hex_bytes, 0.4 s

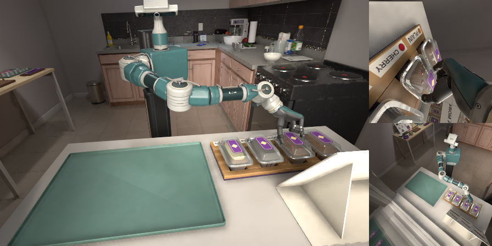R 408 434 618, 7 82 -57, 99 -1 12, 47, tips 12 4 124, 15 89 125, 6 45 64, -10 42 58, -22 41 52. Base. Camera 516, -2 49 87, 100 4 0

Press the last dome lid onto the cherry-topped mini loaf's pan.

81B8028148167E7813A847ED804800800800800800800800800800800800800800800800800
